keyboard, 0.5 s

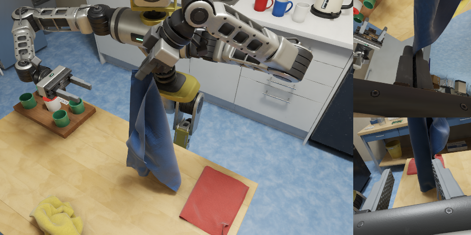R -295 570 652, 92 13 -37, -37 0 -93, 55. L -82 401 530, -60 80 3, 1 5 -100, 2. Base. Camera 1691, 1 72 69, 100 -1 0

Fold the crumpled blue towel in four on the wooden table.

R> d4 r2 e1 L> d5 r17 s5 i1 q21 l7 x2
